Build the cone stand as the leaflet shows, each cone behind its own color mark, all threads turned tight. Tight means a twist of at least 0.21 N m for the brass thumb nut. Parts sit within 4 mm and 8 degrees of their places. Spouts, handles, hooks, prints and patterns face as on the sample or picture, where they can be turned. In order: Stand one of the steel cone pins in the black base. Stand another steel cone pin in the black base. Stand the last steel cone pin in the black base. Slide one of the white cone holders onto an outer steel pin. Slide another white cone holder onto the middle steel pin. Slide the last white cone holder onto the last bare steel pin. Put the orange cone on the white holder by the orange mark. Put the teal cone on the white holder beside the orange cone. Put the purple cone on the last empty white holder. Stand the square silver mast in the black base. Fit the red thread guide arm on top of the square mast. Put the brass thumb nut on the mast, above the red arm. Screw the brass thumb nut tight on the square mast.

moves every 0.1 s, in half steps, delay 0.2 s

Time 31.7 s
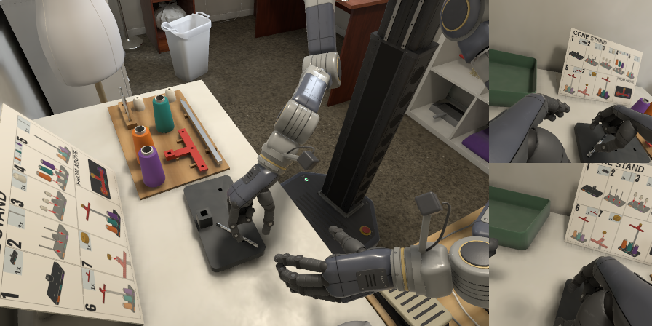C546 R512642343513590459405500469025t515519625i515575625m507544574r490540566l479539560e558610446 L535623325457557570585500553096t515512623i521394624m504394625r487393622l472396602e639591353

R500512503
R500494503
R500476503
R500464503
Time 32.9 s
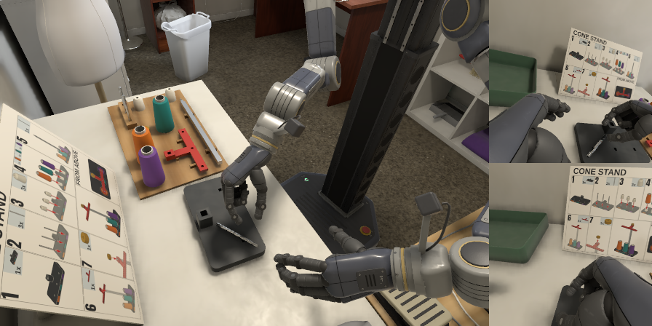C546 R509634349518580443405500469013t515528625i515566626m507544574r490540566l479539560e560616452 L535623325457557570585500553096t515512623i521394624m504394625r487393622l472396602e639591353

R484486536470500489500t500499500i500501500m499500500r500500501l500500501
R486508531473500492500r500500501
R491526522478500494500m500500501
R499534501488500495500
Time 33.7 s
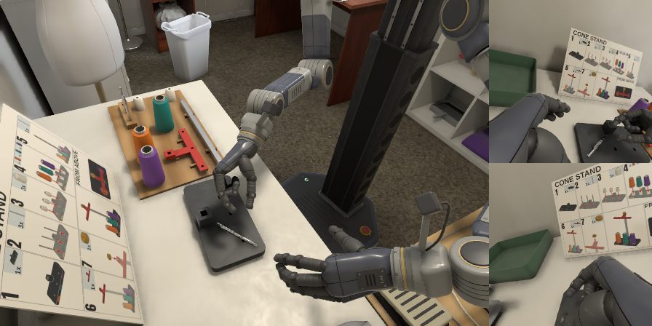C546 R506637355526557422405501469011t515529624i516565625m506544575r490540566l478539560e559626468 L535623325457557570585500553096t515512623i521394624m504394625r487393622l472396602e639591353

hold
hold
hold
Rt500496501i499506502
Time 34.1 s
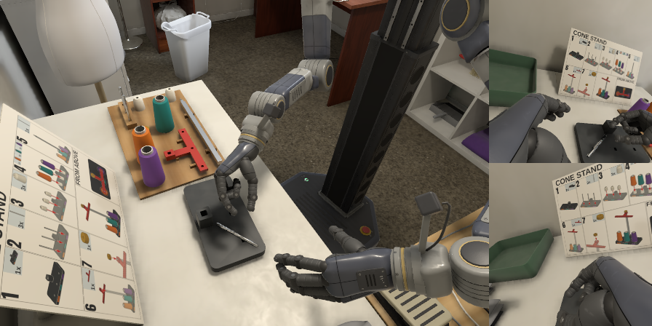C546 R506637354525557422405501469011t515529624i516565625m506544575r490540566l478539559e560626468 L535623325457557570585500553096t515512623i521394624m504394625r487393622l472396602e639591353

Rt499483503i498519503
Rt500473502i499528501
Rt500466498i500528498
Rt500475496i501522496
hold
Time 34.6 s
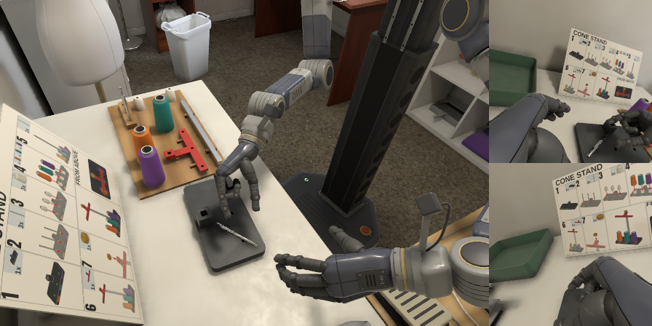C546 R506637354525557422405501469036t515513627i514584628m506544575r490540566l478539559e560626468 L535623325457557570585500553096t515512623i521394624m504394625r487393622l472396602e639591353

hold
hold
R500500500506496505500t500504501i500496501
R501504499512490511500t500511501i500488501
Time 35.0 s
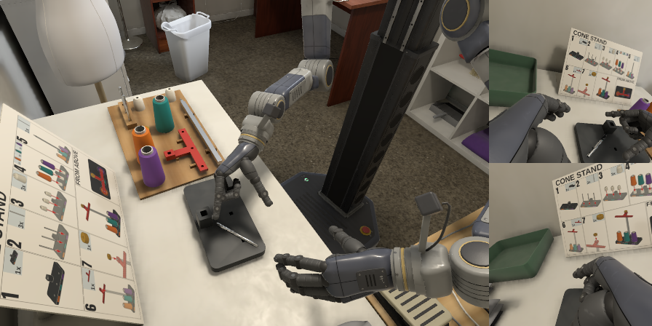C546 R506637354525557422405501469070t515489623i515604624m506544575r490540566l478539559e560626468 L535623325457557570585500553096t515512623i521394624m504394625r487393622l472396602e639591353

R504506496516486515500t500514501i500488500
R504506493521484519500t500512498i500492498
R504506493525484520500t500510493i500491488
R505508494524484518500t501512485i501488483
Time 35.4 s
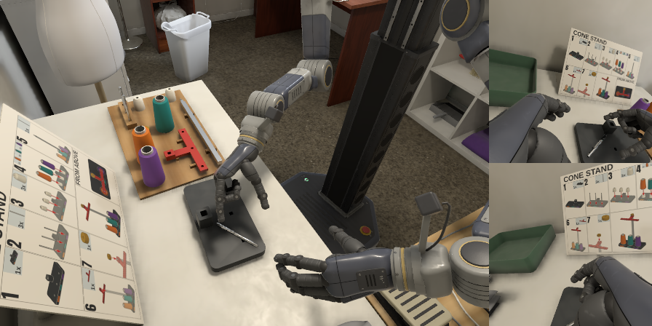C546 R507639354526565428407497463054t515499624i515592626m506544575r490540566l478539559e558625466 L535623325457557570585500553096t515512623i521394624m504394625r487393622l472396602e639591353

R507508495524484518500t501510485i501490485
R505508494524484518500t501511489i501491493
R507508493524482518500t501511495i501490498
R507510493522482520500t501510498i501490500
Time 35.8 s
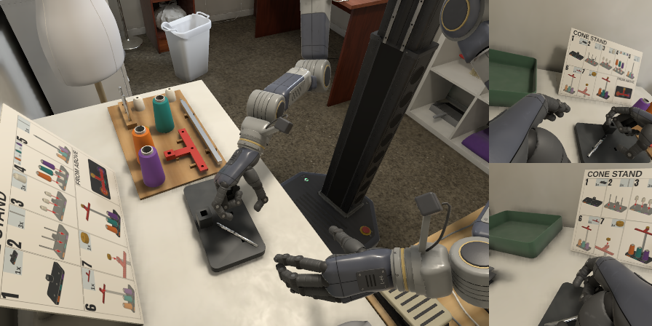C546 R508641352523580445413491451032t516514611i516577609m506544575r490540566l478539559e556622461 L535623325457557570585500553096t515512623i521394624m504394625r487393622l472396602e639591353

R505508494522484520500t501508500i501495500
R507508493524484518500t500499500i500499499
R507510493525484520500t500499499i501496498m500500498r500501498l501500499
R507510493524484518500t500500499i500498500m500499500r500501500l501500500
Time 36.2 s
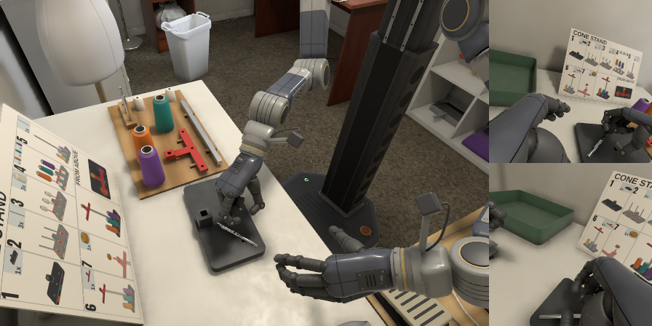C546 R509644351517591463422489438014t517526606i517567608m506544575r490540566l478539559e553619456 L535623325457557570585500553096t515512623i521394624m504394625r487393622l472396602e639591353

R508510494524484518500t500503500i500499501
R508510494522482520500t500500501i500500501m500500501r500500501
R508510494522482520500t501505499i501495498m500500498r500500498l500500499
R507512493524484518500t501502500i500501500m500501500r500499500l500500501
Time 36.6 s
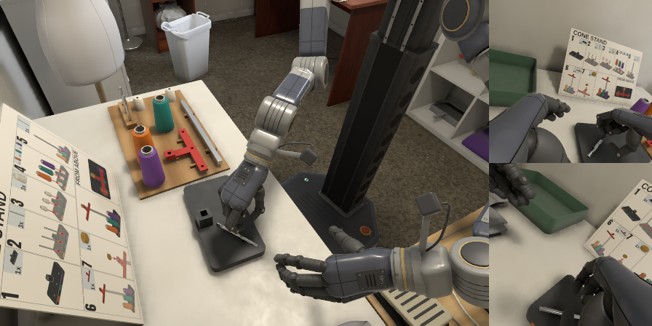C546 R510647349506598483432492427012t517527606i518565607m506543574r490541566l479539559e551614450 L535623325457557570585500553096t515512623i521394624m504394625r487393622l472396602e639591353

R507514493524484518500t500503499i500498499m500500499r500500499l500500499
R508518494521484519500t499499501i499503501m500500501r500500501l500500501
R505526497516488515500t500499501
R503534500510492509500
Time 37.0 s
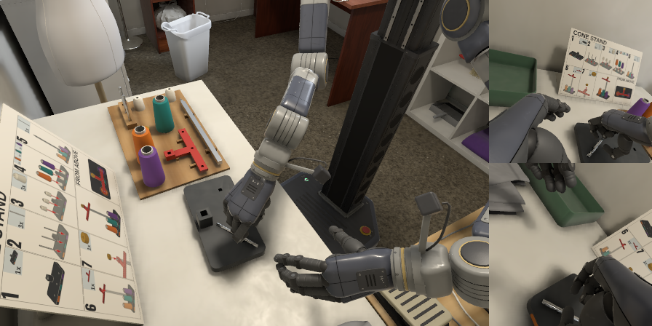C546 R511650348493600501443497418009t518530606i518564607m507544574r490540566l479539559e550609445 L535623325457557570585500553096t515512623i521394624m504394625r487393622l472396602e639591353

R501522501
hold
R502498504
hold
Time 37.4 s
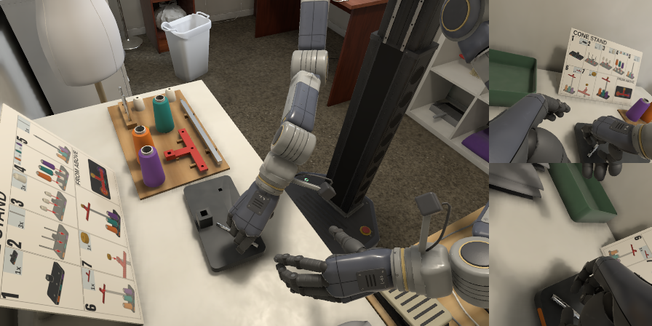C546 R511656347485598509449500414011t518529607i517565607m507543574r490540566l479539560e548606443 L535623325457557570585500553096t515512623i521394624m504394625r487393622l472396602e639591353

R502500504
R500510503
R499520504
R498524506
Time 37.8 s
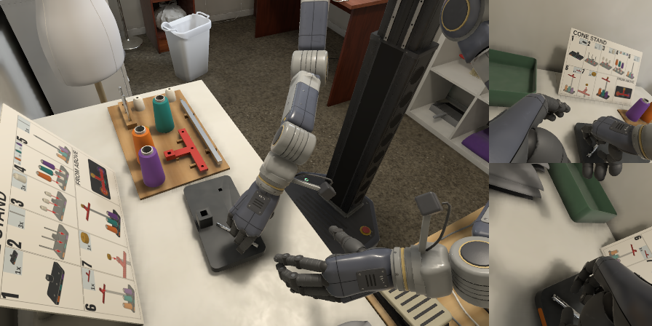C546 R511656347485598509449500414011t518529607i517565607m507543574r490540566l479539560e549606443 L535623325457557570585500553096t515512623i521394624m504394625r487393622l472396602e639591353

R499522504
R500512503
R500502503
Ri500500501
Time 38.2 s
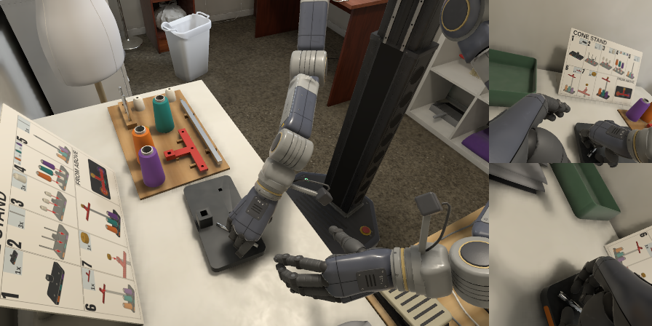C546 R511661348485598509448500414011t518529607i517565607m507543574r490540566l479539560e548607443 L535623325457557570585500553096t515512623i521394624m504394625r487393622l472396602e639591353

hold
Rt500504500i500497501
Rt500505500i501496501
Ri501495501
Ri501495500
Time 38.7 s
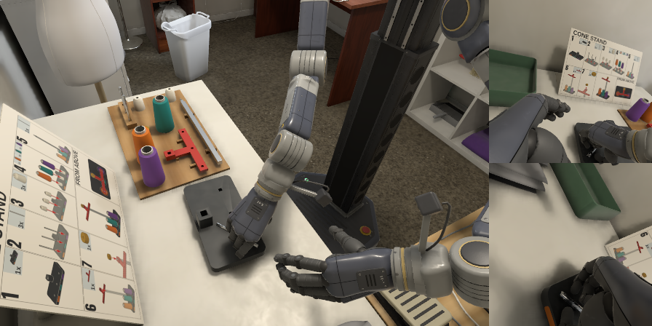C546 R511661347485599508449499414009t518529607i518564607m507543574r490540566l479539560e548606443 L535623325457557570585500553096t515512623i521394624m504394625r487393622l472396602e639591353

Rt500502500i500495500
Ri500495500
Rt500502500i500495500
Rt500502500i501495500
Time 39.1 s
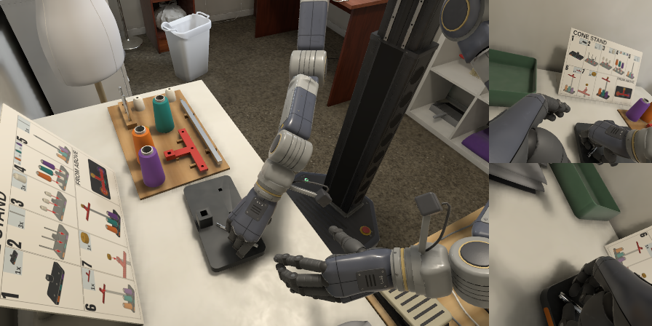C546 R511661347485599508448499414003t518534607i518560608m507543574r490540566l479539560e548606443 L535623325457557570585500553096t515512623i521394624m504394625r487393622l472396602e639591353

Rt500503500i501495500
Rt500503500i501495500
Rt500500499i500499499
Rt500502497i500497497m500500498r500500498l500500498
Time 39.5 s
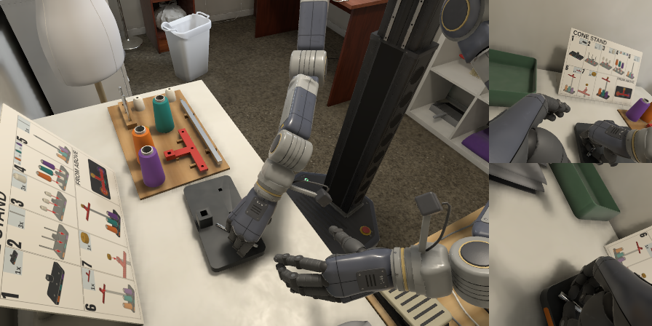C546 R510661347485599508448499414000t518536607i519555608m507543574r490540566l479539560e548606443 L535623325457557570585500553096t515512623i521394624m504394625r487393622l472396602e639591353

Rm500500497r500500497l501500497
R502494507t501503498i501496498m500500497r500500497
R500488506i501496499m500500497r500500497l501501497
R501486501m500500497r500500497
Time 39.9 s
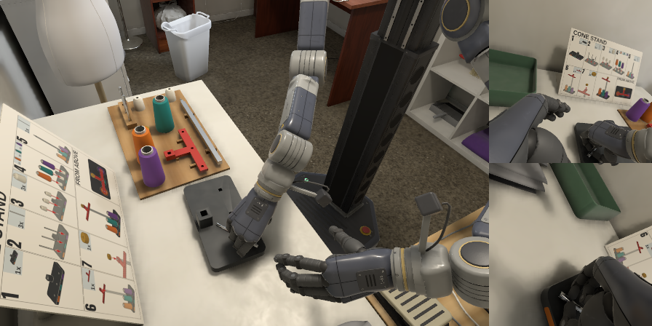C546 R511661347485599508448500414000t518536606i519555607m507543572r490540564l479539558e548606443 L535623325457557570585500553096t515512623i521394624m504394625r487393622l472396602e639591353

R501492501t500502499i500497499m500500497r500500497l500500498
Rt500502500i500498499m500500497r500501498l500501498
Rl500501499
R500496503m500501500
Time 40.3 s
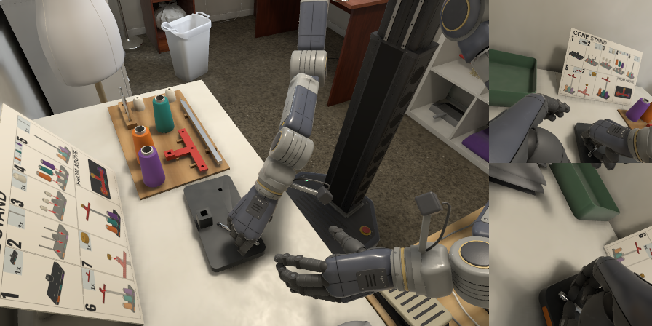C546 R511660348485599509449500414000t518536606i519554608m507544568r490540561l479540555e548607443 L535623325457557570585500553096t515512623i521394624m504394625r487393622l472396602e639591353

R500490503t500503498i501497498
R500484503t500504498m500500499r499501499
R502484504i500496498l500500499
R502482504
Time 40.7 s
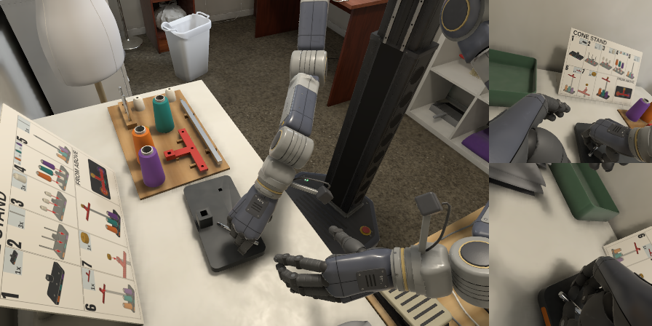C546 R511659347485599509449500414000t518536606i519554608m507544567r490541560l479541554e548606443 L535623325457557570585500553096t515512623i521394624m504394625r487393622l472396602e639591353

R500482503
R500484503
R500490503
hold
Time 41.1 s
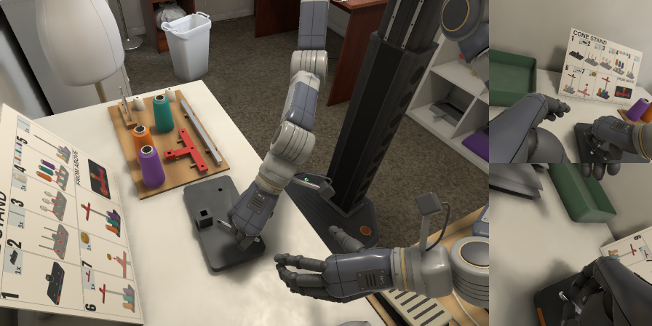C546 R511656348485599509449500414000t518536606i519554608m507544566r490542559l478541553e548607443 L535623325457557570585500553096t515512623i521394624m504394625r487393622l472396602e639591353

hold
R499474504500502500500e507492493
R499450504497502497500e509492492
R499442504490504491500i501496498m500501499r500501499e506500500
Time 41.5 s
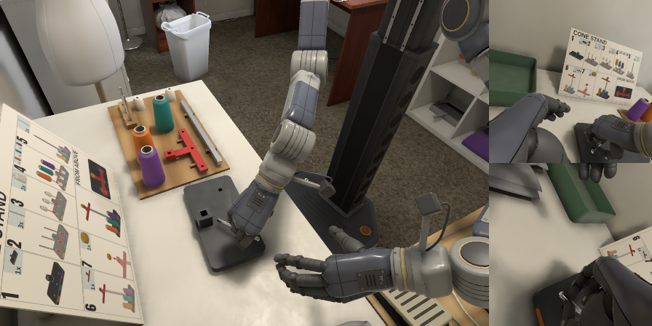C546 R511655348485599509448500414000t518536606i519554608m507544566r490542559l478541553e548606443 L535623325457557570585500553096t515512623i521394624m504394625r487393622l472396602e639591353

R498448506482508481500
R495458506477510477500r500500499
R495472506475512478500
R495482506475512478500
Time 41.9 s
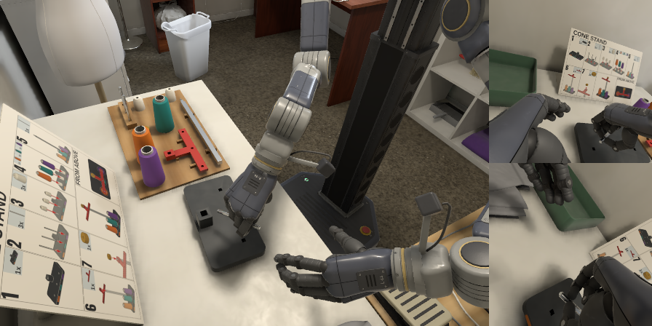C546 R511643348495600499444497417000t518536606i519554608m507545565r490542558l478541553e550607443 L535623325457557570585500553096t515512623i521394624m504394625r487393622l472396602e639591353

R496484507475510478500
R496484507475510478500
R496486507475510478500
R495486506475510478500
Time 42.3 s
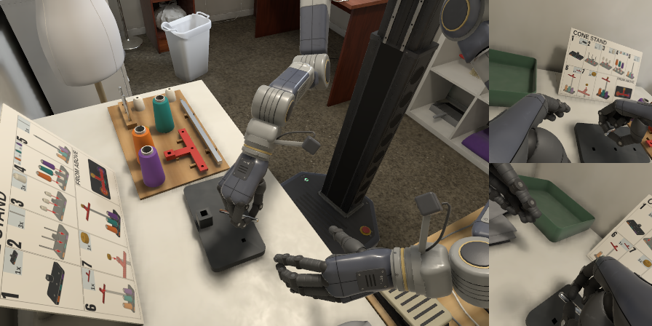C546 R510639348511597480437492423000t518536606i519554608m507545565r490542558l478541553e551611447 L535623325457557570585500553096t515512623i521394624m504394625r487393622l472396602e639591353

R495488506475512478500
R498488506473512476500
R498488506475510478500
R496488507475510478500
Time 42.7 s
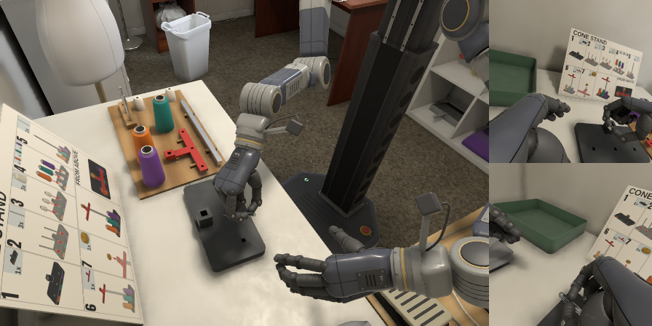C546 R510636348525588460429489431000t518536606i519554608m507545565r490542558l478541553e552615452 L535623325457557570585500553096t515512623i521394624m504394625r487393622l472396602e639591353

R496486507475512478500
R498488506475512478500
R498488506475510478500
R498490506475510478500
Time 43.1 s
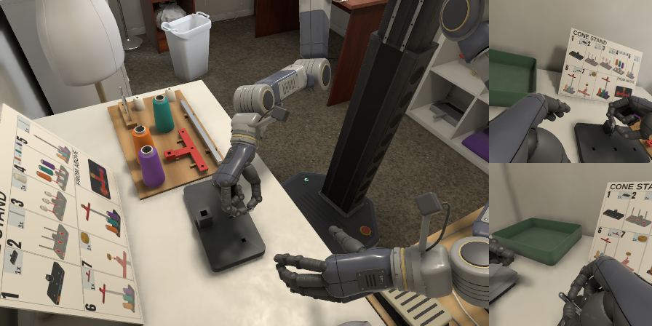C546 R509633348535574442421489439000t518536606i519554608m507545565r490542558l478541553e554619456 L535623325457557570585500553096t515512623i521394624m504394625r487393622l472396602e639591353

R498490506475510478500
R499490504473510476500
R498492506473512476500
R499502504475512478500
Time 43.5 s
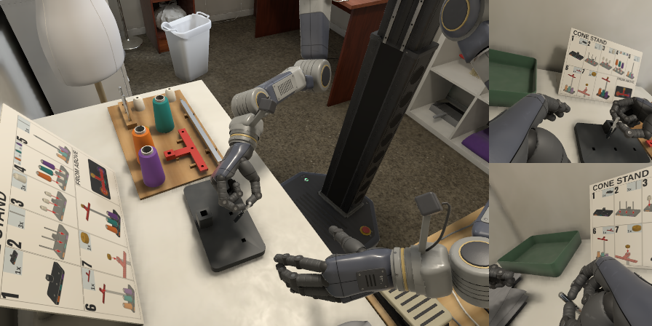C546 R509630348541554427415493447000t518536606i519554608m507545565r490542558l478541553e555622461 L535623325457557570585500553096t515512623i521394624m504394625r487393622l472396602e639591353

R499514504475510480500
R499532504482506487500e500510516
R499544504491504492500
R500530503
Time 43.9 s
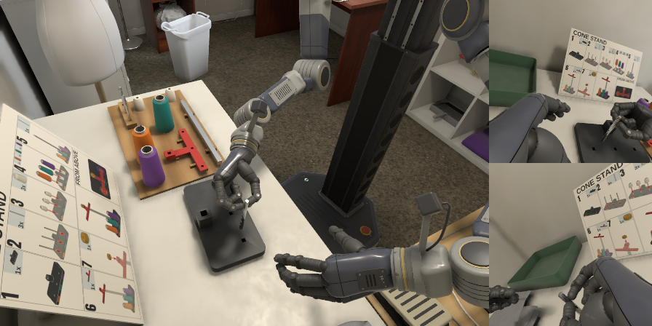C546 R508631348542533415411497455000t518536606i519554608m507545565r490542558l478541553e556625466 L535623325457557570585500553096t515512623i521394624m504394625r487393622l472396602e639591353

hold
hold
hold
hold
R504500501494500495500
